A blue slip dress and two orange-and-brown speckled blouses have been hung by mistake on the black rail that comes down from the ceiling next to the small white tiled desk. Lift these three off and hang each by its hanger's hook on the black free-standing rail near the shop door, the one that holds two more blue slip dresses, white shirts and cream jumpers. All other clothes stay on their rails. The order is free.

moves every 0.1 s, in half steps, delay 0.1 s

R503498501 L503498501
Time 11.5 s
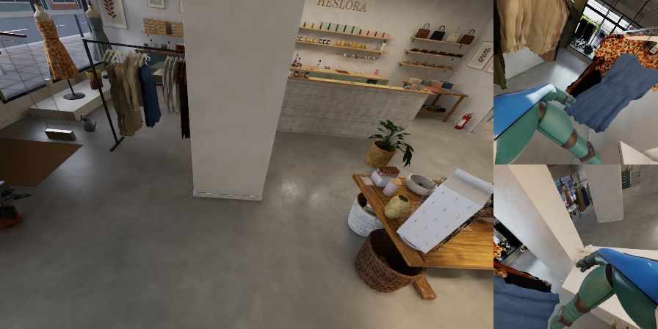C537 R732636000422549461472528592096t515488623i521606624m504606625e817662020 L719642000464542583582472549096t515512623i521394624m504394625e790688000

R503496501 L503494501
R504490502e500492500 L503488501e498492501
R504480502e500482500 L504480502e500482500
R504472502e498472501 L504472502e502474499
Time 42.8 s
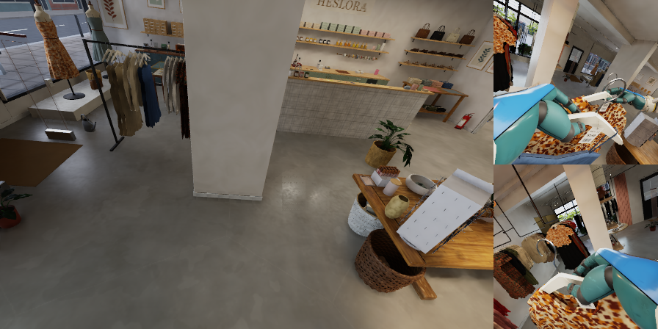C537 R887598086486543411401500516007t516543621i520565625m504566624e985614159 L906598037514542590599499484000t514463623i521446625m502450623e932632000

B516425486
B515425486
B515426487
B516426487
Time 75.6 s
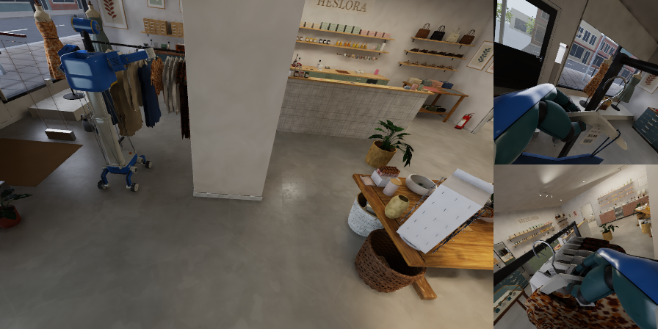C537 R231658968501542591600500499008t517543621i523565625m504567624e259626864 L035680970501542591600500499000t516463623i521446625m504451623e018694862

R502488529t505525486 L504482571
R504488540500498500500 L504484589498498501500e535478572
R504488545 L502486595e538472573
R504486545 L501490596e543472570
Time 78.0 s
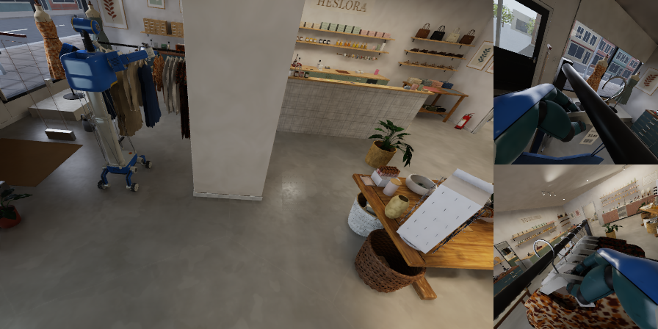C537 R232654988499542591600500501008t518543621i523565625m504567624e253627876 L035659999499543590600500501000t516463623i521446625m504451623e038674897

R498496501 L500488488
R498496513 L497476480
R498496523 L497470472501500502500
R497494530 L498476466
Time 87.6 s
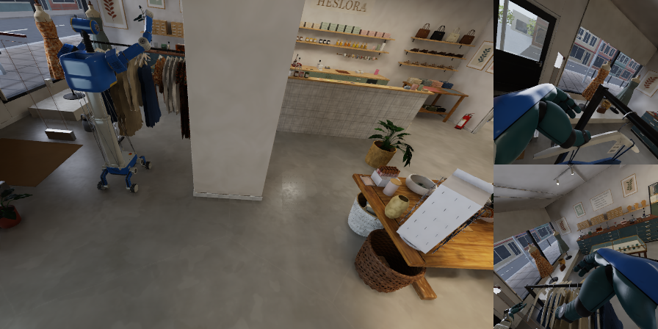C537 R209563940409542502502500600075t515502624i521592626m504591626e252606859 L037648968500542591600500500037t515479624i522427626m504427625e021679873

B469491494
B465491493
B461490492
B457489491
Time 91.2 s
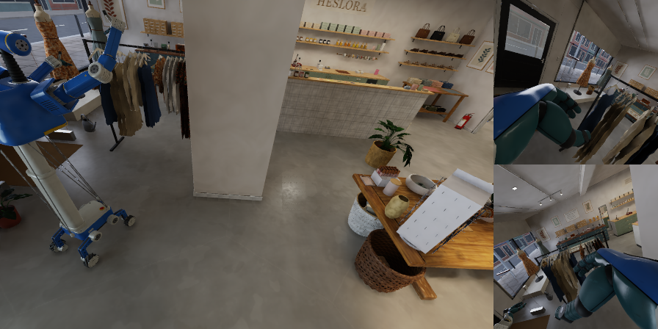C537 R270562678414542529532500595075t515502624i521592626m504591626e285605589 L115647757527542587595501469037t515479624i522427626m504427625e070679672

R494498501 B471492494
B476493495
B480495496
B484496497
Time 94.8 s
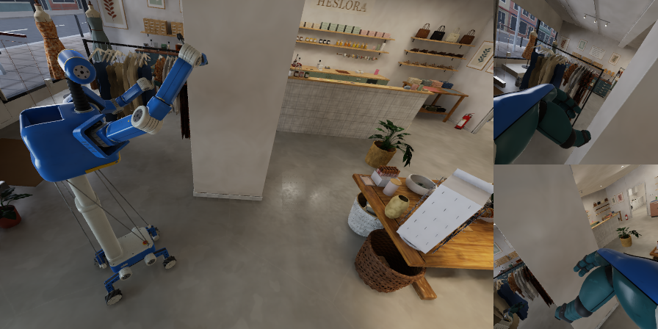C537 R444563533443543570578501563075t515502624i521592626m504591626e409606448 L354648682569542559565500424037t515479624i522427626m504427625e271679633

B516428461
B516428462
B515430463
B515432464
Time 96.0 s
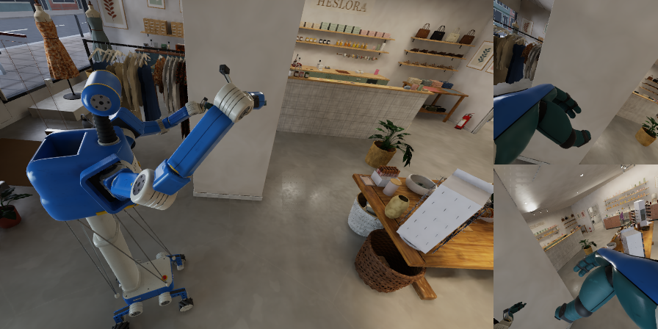C537 R509563415469542585594500534075t515502624i521592626m504591626e449606345 L473648586584542533536501407037t515479624i522427626m504427625e381679565

B511454475
B510458478
B509462480
B508466482
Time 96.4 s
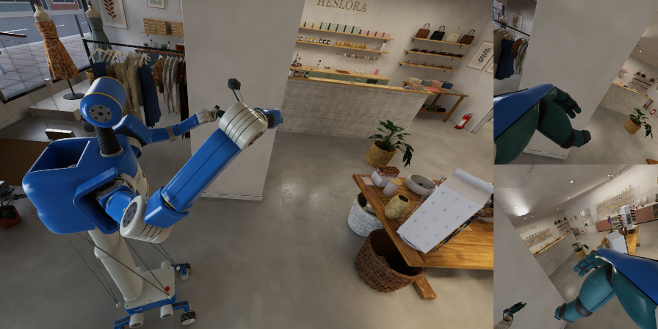C537 R518563388475542587596500527075t515502624i521592626m504591626e453605323 L493648561587542527529501404037t515479624i522427626m504427625e400679547

B508470484
B506475486
B505479488
B504482491
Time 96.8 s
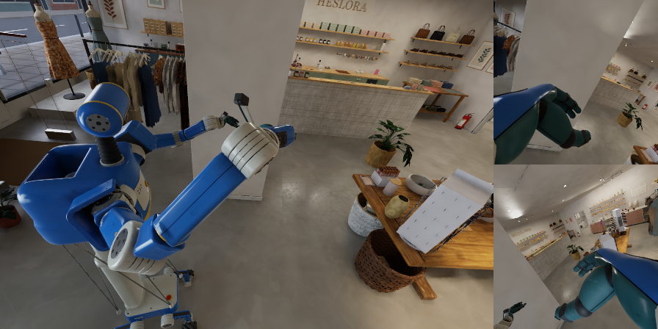C537 R522563369479542588597500523075t515502624i521592626m504591626e454605309 L506648543588542523525501403037t515479624i522427626m504427625e411679535

B504487493
B502491495
hold
B501498499
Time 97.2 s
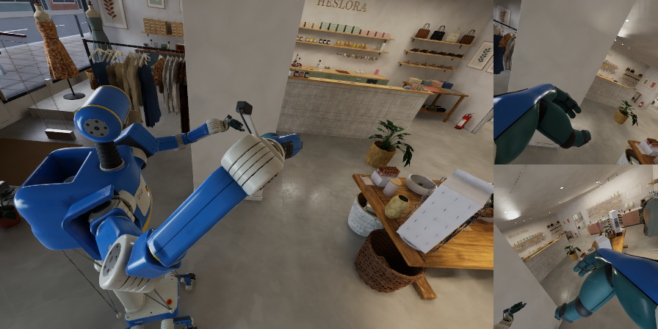C537 R524563362481542589598500521075t515502624i521592626m504591626e455605303 L511648536588542521523501403037t515479624i522427626m504427625e415679531

B504499499
B507498499
B509497499
B512496498
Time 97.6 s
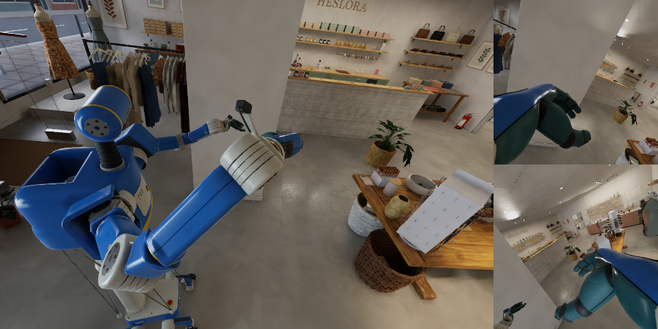C537 R524562363481543588598500521075t515502624i521592626m504591626e456605303 L512647536588542521523500403037t515479624i522427626m504427625e417679530

B516494497
B520493497
B523492496
B526491495
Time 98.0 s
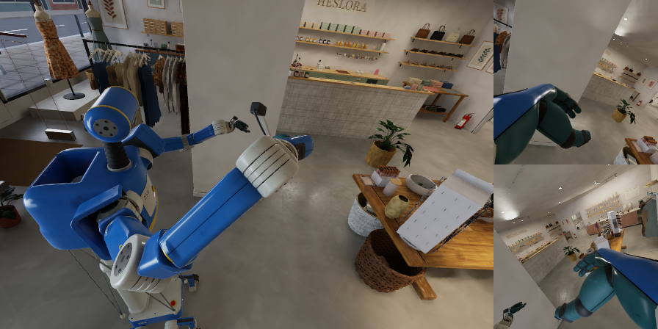C537 R532562360482543589598500520075t515502624i521592626m504591626e465606301 L522648534589542520522500402037t515479624i522427626m504427625e428679528

B528490495
B531489495
B534488494
B538487493
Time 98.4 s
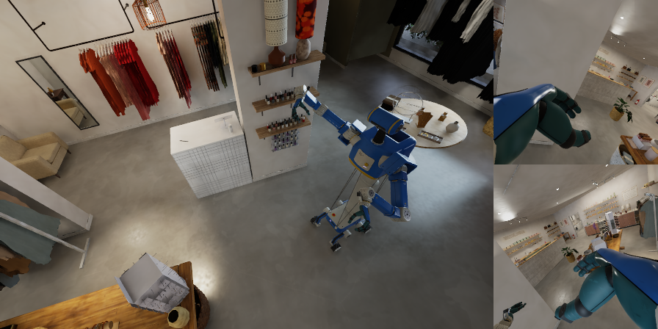C549 R569727543539543418410500457075t515502624i521592626m504591626e622770616 L621812376419542459455500589037t515479624i522427626m504427625e713844404

B540486493
B542485493
B545484492
B548483492
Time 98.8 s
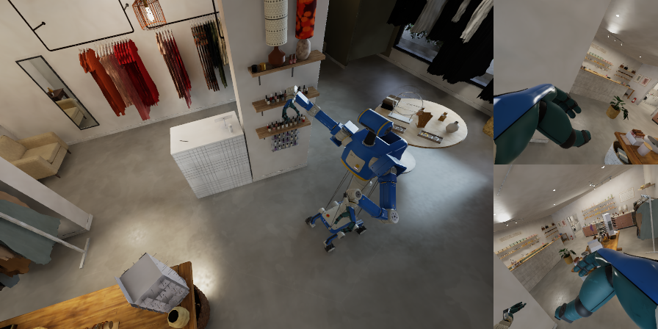C549 R552727544537543418409500459075t515502624i521592626m504591626e606770616 L600812376418542461457500590037t515479624i522427626m504427625e692844403

B551482491
B552482491
B554481490
B557480490
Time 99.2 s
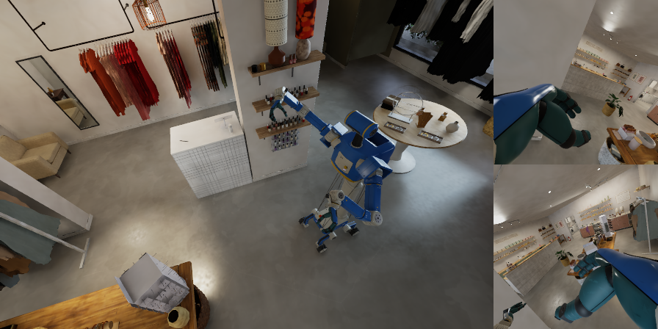C549 R526727546535543416408500462075t515502624i521592626m504591626e579770618 L569812378417542464460500592037t515479624i522427626m504427625e658844401

B559479490
B560478489
B563477489
B564477489
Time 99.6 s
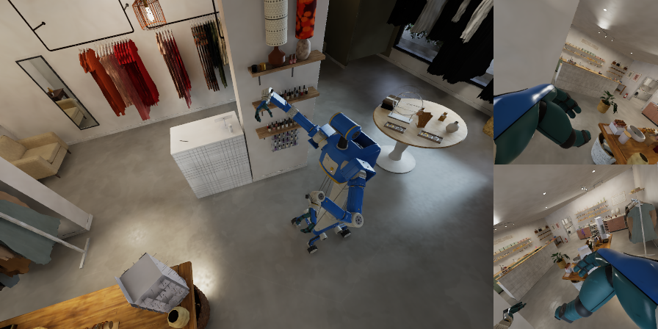C549 R503727549532543416407500464075t515502624i521592626m504591626e561770619 L541812379416542466463500593037t515479624i522427626m504427625e635844401

B565477489
B567476488
B568476488
B569475488
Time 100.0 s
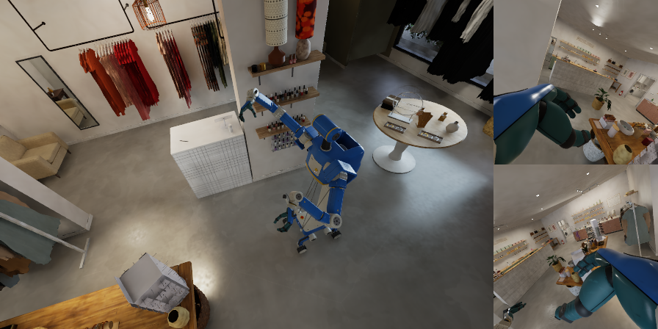C549 R469727555529543414405500468075t515502624i521592626m504591626e526770622 L501812384415542469466500594037t515479624i522427626m504427625e591844401

B569475488
B571474487
B571475487
B573474487
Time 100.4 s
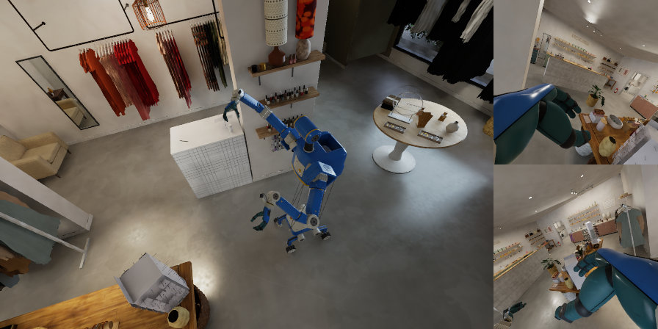C549 R438727561526543413404500472075t515502624i521592626m504591626e497770627 L463812389413542473470500595037t515479624i522427626m504427625e553844403

B571474488
B571474488
B573474487
B572475487
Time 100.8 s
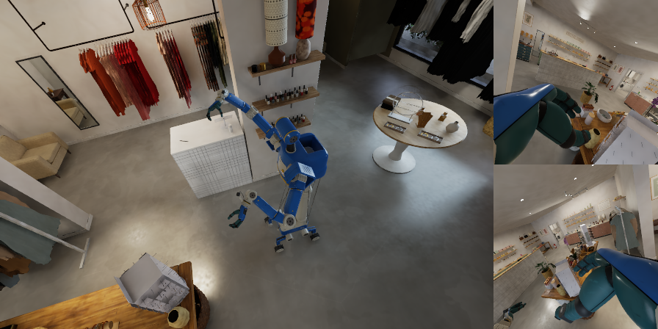C549 R409727568523543412403500475075t515502624i521592626m504591626e475770631 L429813395413542475473500596037t515479624i522427626m504427625e525844406

B572474487
B571474488
B571475488
B570475488
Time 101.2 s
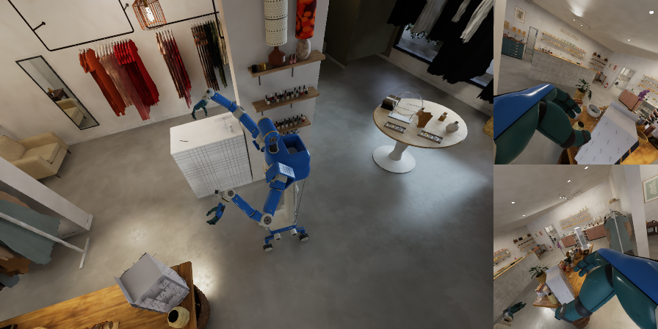C549 R373727578519543412402500479075t515502624i521592626m504591626e439770639 L386813404412542479477500597037t515479624i522427626m504427625e477844411

B570475487
B568475488
B567476488
B566477488
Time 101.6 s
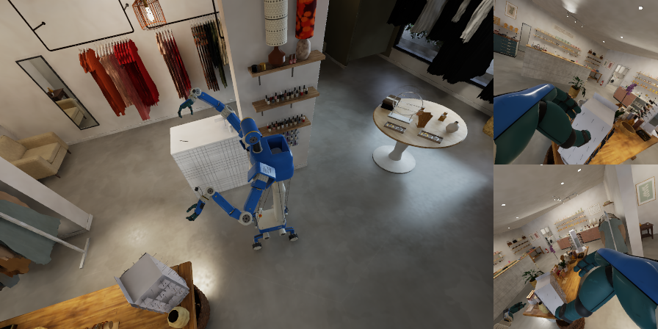C549 R343727588516543411401500483075t515502624i521592626m504591626e411770646 L349813414411542482481500598037t515479624i522427626m504427625e441844418

B565477489
B563477489
B562478489
B560479489
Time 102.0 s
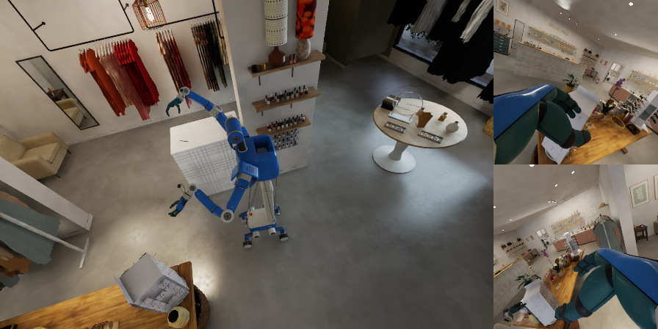C549 R319727597513543410401500486075t515502624i521592626m504591626e392770652 L320813423411542485484500599037t515479624i522427626m504427625e416844423

B558479490
B557479490
B553481491
L506496500 B551482491
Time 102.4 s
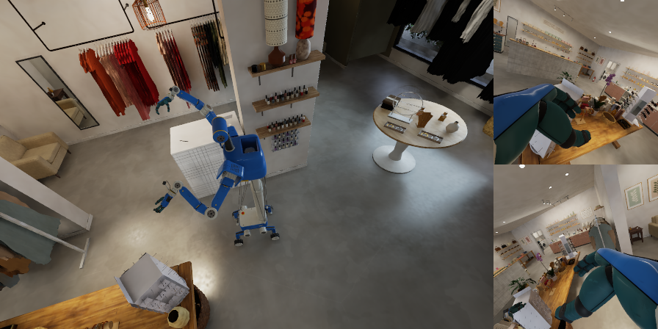C549 R294727607510543410401500489075t515502624i521592626m504591626e369770660 L289813433410542488487500599037t515479624i522427626m504427625e385844430

B549483491
B547483492
B545484492
B542485493
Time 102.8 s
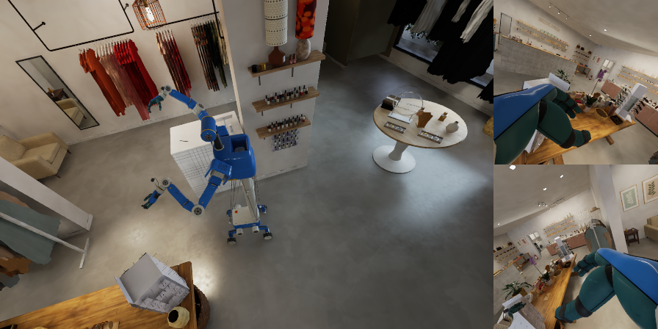C549 R273727617508543410400500492075t515502624i521592626m504591626e349770667 L264812443410542490490500599037t515479624i522427626m504427625e360844436

B539487493
B535488494
B534488494
B530489495
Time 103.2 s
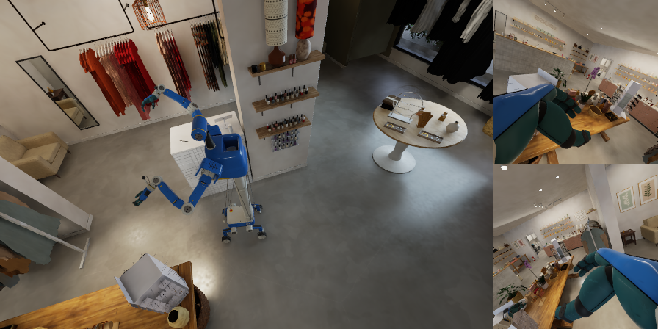C549 R256727624506542410400501494075t515502624i521592626m504591626e334770673 L244813450410542492492501600037t515479624i522427626m504427625e340844442

B527490495
B524491495
B522493496
B519494497
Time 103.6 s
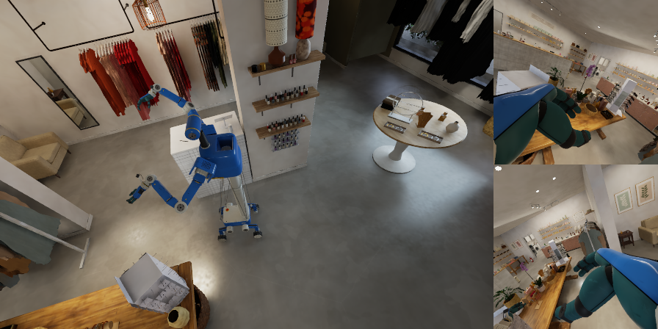C549 R244727631504543410400500495075t515502624i521592626m504591626e321770678 L228812457409542494493500600037t515479624i522427626m504427625e323844447

B515495498
B511496498
B508497498
B505498499
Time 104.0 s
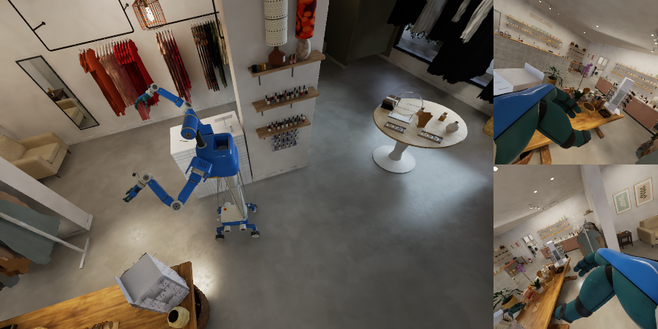C549 R238727633504542410400501496075t515502624i521592626m504591626e317770680 L222813460410542494494501600037t515479624i522427626m504427625e318844449

hold
hold
hold
hold
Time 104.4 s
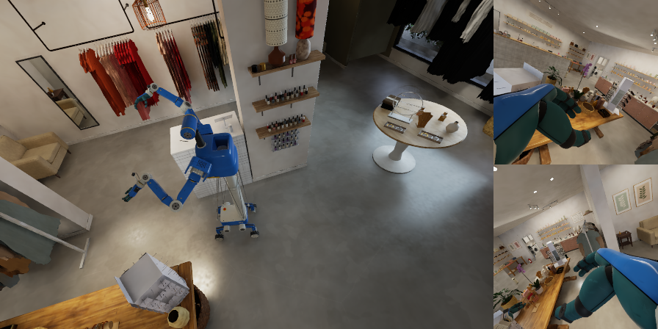C549 R238727634504543410400500496075t515502624i521592626m504591626e316770680 L221812460409542494494500600037t515479624i522427626m504427625e316844450

hold
hold
hold
hold
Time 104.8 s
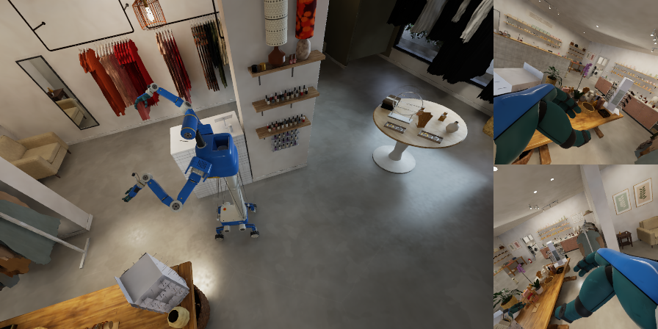C549 R238727633504543410400500496075t515502624i521592626m504591626e316770680 L221812460409542494494500600037t515479624i522427626m504427625e316844450

hold
hold
hold
B502500499
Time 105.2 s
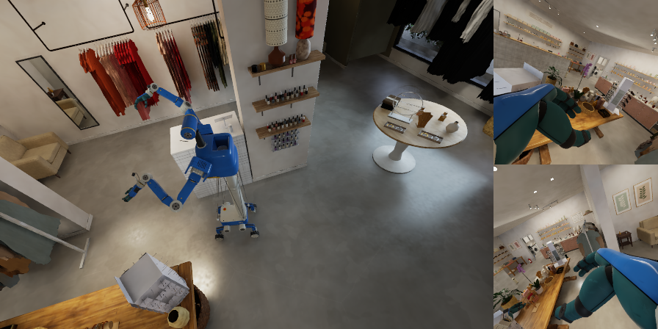C549 R238727633504543410400500496075t515502624i521592626m504591626e316770680 L221812460409542494494500600037t515479624i522427626m504427625e316844450

B505501498
B508502497
B512503496
B515504495
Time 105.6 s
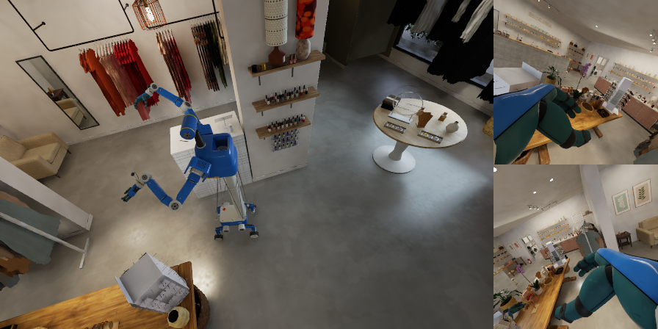C549 R237727634503543410400500497075t515502624i521592626m504591626e315770680 L218812461409542495495500600037t515479624i522427626m504427625e314844449

B519505494
B522506493
B526507491
B529508490
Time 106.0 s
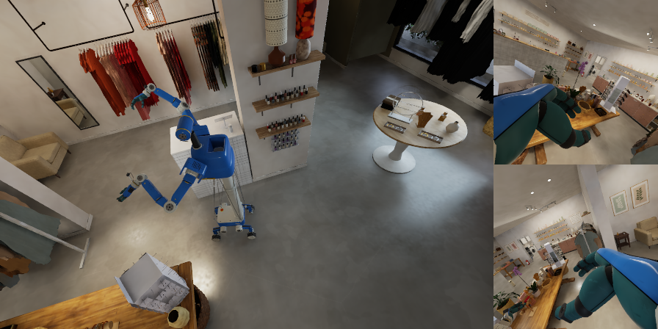C549 R229727634501543409400500499075t515502624i521592626m504591626e309770679 L207812461409542497497500600037t515479624i522427626m504427625e304844448

B532508489
B535508488
B538509487
B541511485
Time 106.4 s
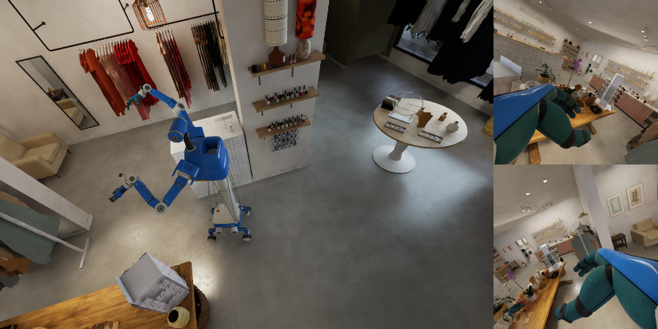C549 R218727635498543410400500502075t515502624i521592626m504591626e299770677 L189812463409542500500500600037t515479624i522427626m504427625e286844447

B543511484
B547512484
B550512483
B552513482
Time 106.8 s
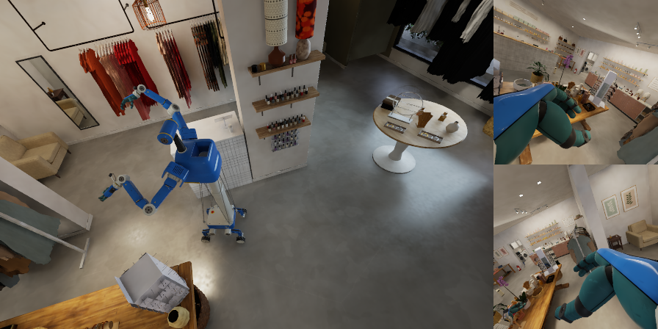C549 R199727637493543410400500508075t515502624i521592626m504591626e281770675 L162812467409542505506500600037t515479624i522427626m504427625e255844446

B554513481
B557514480
B559514480
B561515479
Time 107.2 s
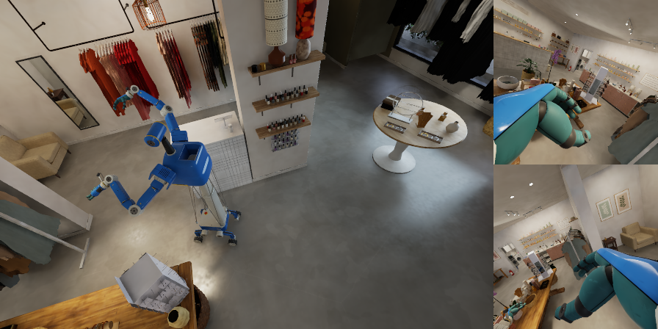C549 R179727641488543410401500514075t515502624i521592626m504591626e264770673 L132812473410542510512500599037t515479624i522427626m504427625e224844446

B563515478
B565516478
B567516477
B569517476
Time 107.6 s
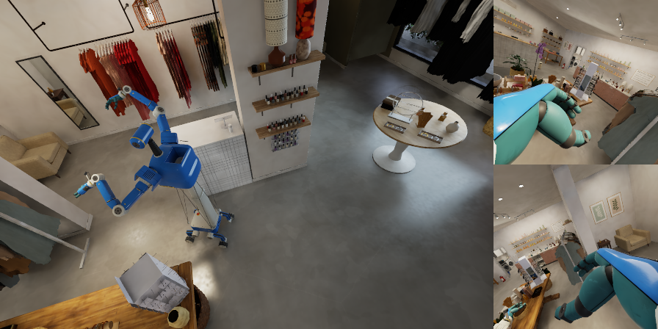C549 R157727646482543411402500520075t515502624i521592626m504591626e243770673 L098812483411542517518500598037t515479624i522427626m504427625e187844450

B569516476
B571517475
B571517476
B572518475
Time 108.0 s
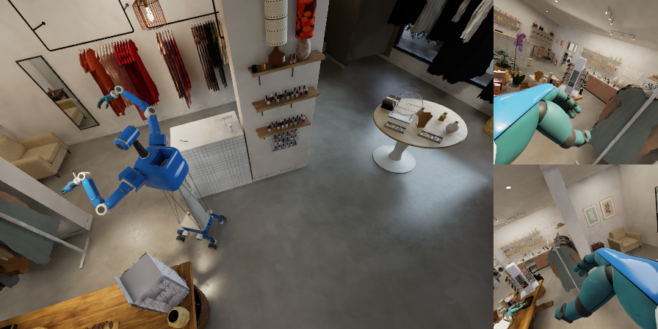C549 R132727654475543413404500528075t515502624i521592626m504591626e221770675 L061812495412542523526500597037t515479624i522427626m504427625e149844456

B572517475
B574517474
B575518474
B574518474
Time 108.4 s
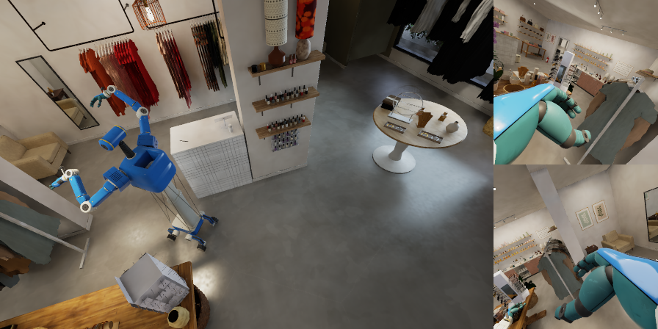C549 R108727664468543415406500535075t515502624i521592626m504591626e198770678 L025812511414542530533500594037t515479624i522427626m504427625e109844465

B574518475
B574517475
B574517474
B574518474
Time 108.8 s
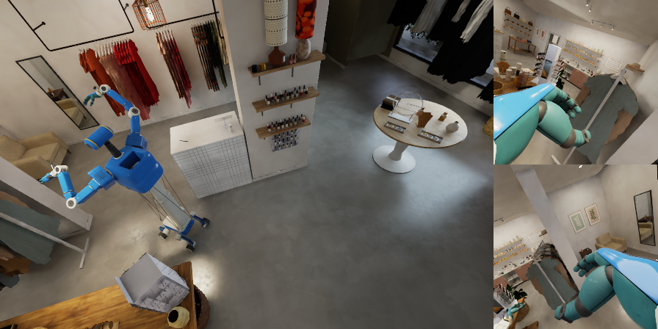C549 R087727675463543418409500541075t515502624i521592626m504591626e181770682 L000813528417542536539500592037t515479624i522427626m504427625e080844475

B573518475
B571517475
B571517475
B570517476
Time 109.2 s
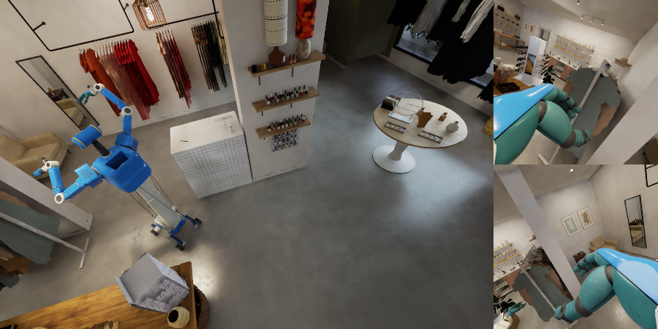C549 R065727689457543421412500548075t515502624i521592626m504591626e159770688 L000813549420542542546500589037t515479624i522427626m504427625e042844489

B569516477
B568516477
B566516477
B564516477
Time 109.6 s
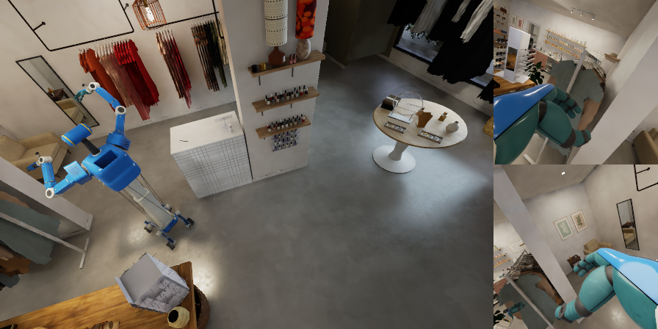C549 R044727703451543424416500554075t515502624i521592626m504591626e138770696 L000813571423542548553500585037t515479624i522427626m504427625e007844506

B562515478
B560515479
B558514480
B556514481
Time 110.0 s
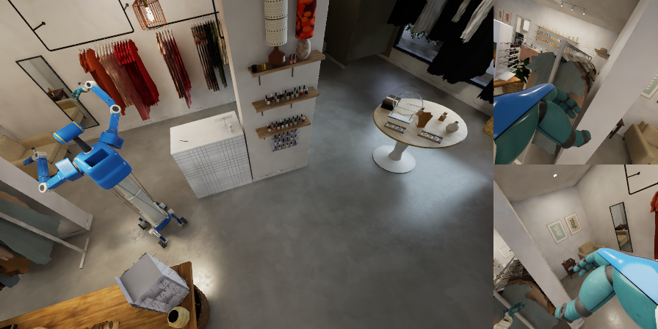C549 R027727717446543427420500560075t515502624i521592626m504591626e120770704 L000813593426542553558500581037t515479624i522427626m504427625e000844523

B554513482
B550512482
B549512483
B546511484
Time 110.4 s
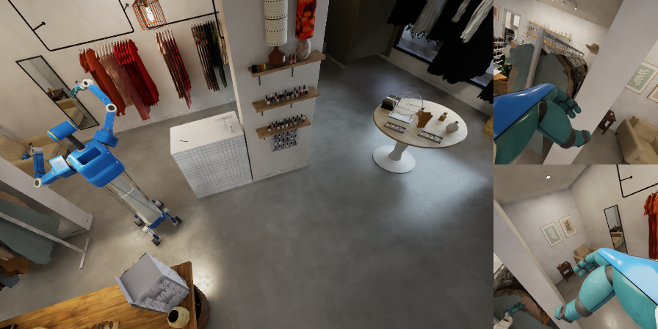C549 R013727730442543430423500564075t515502624i521592626m504591626e105770712 L000813613429542557563500578037t515479624i522427626m504427625e000844539

B542510485
B539510487
B537510488
B534509488
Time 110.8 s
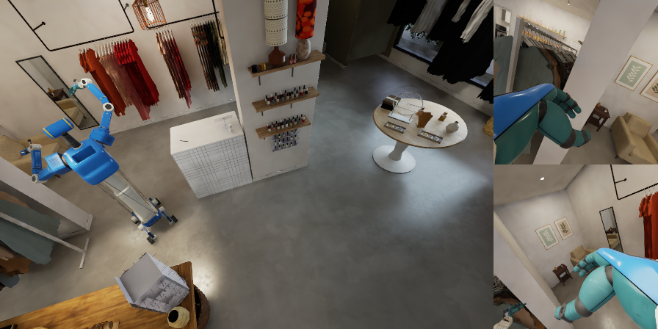C549 R003727741439543433426501567075t515502624i521592626m504591626e093770719 L000813630432542560566500575037t515479624i522427626m504427625e000844553

B530507489
B527507490
B524506492
B521505493
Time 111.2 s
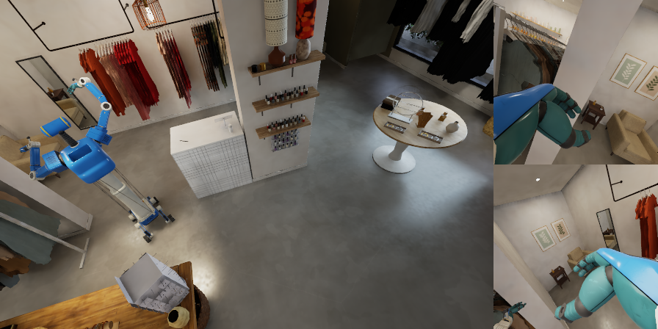C549 R000727749437543435428500570075t515502624i521592626m504591626e083770725 L000813643434542562568500573037t515479624i522427626m504427625e000844566

B517504494
B513504495
B510503496
B507502498
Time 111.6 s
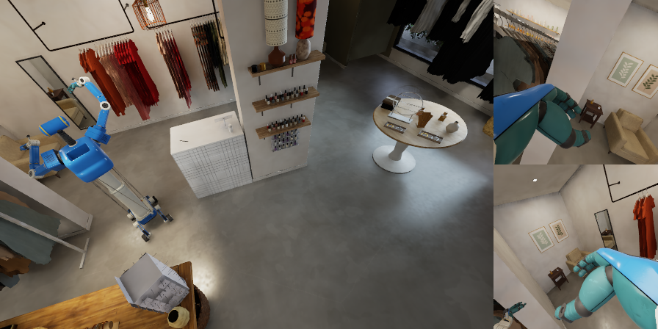C549 R000727753436543436429501571075t515502624i521592626m504591626e080770727 L000813649435542563569500572037t515479624i522427626m504427625e000844571

hold
B502500499
B504500497
B507501494
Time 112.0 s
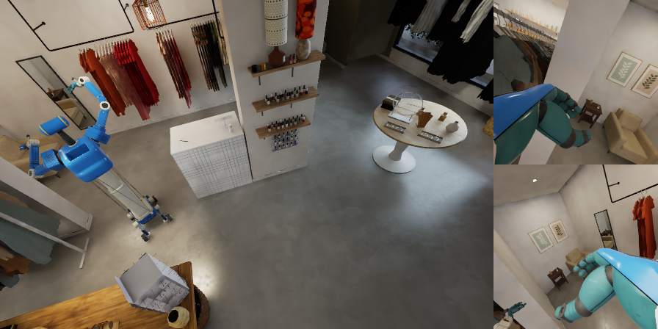C549 R000727754436543436430500571075t515502624i521592626m504591626e079770728 L000812650435542563570500572037t515479624i522427626m504427625e000844572

B510502491
B514503488
B518503485
B522504483
